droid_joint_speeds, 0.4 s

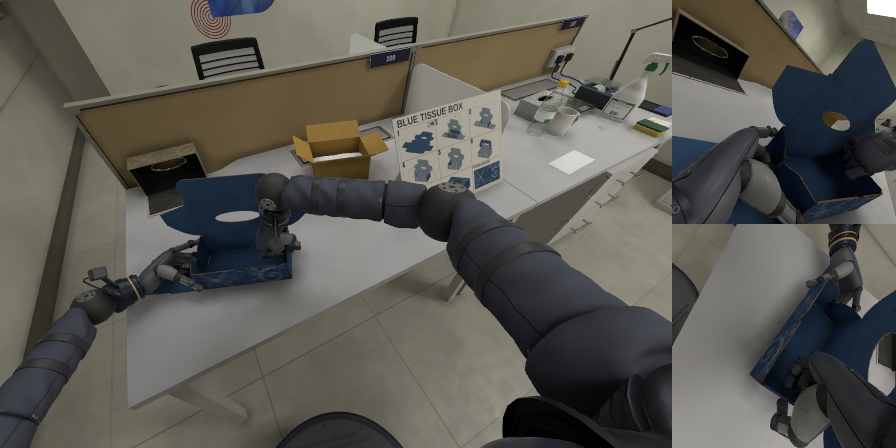R joints 73 9 -88 73 69 -73 -21, 550 14 45, 9 -48 -87, 13 88 -46, 6, tips 18 32 105, 19 61 105, 6 44 67, -10 42 60, -21 41 54. L joints 20 40 -27 68 131 -49 -18, 568 228 36, -5 -95 -29, -100 5 -2, 88, tips 15 21 119, 23 -122 116, 6 -43 74, -9 -40 66, -20 -39 58. Torso joints 648. Base. Head -12 48. Camera 125 -18 608, 66 -14 -74, -21 -98 0

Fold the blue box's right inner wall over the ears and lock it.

[0.00, 0.01, 0.00, 0.01, 0.00, -0.01, 0.00, 1.00, 0.002, 0.015, -0.005, 0.002, -0.015, -0.002, 0.000, -0.001, -0.003, 0.001, -0.001, -0.002, -0.001, 0.000, -0.002, 0.00, 0.00, 0.00, 0.00, 0.00, 0.00, 0.00, 0.11, 0.000, 0.000, 0.000, 0.000, 0.000, 0.000, 0.000, 0.000, 0.000, 0.000, 0.000, 0.000, 0.000, 0.000, 0.000, 0.000, 0.000, 0.000, 0.000, 0.00, 0.00]
